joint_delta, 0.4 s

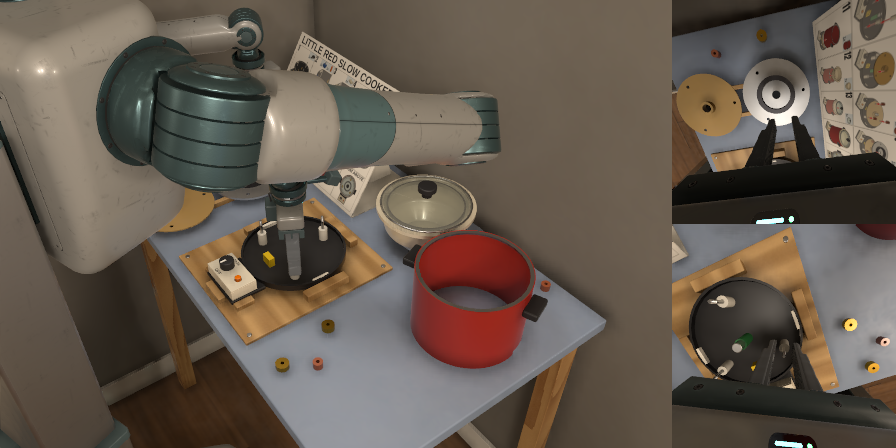R joints 69 17 -115 109 -122 69 -28, 417 -28 60, 0 0 -100, -76 -66 0, 29. L joints 52 35 -62 89 60 -93 114, 630 245 147, 0 0 -100, 93 -37 0, 29. Torso joints 884. Base. Camera -306 -674 961, 62 46 -64, 58 -81 -2

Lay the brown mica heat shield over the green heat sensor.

R549508517558543528520500 L500500500499500501500500 B500500500
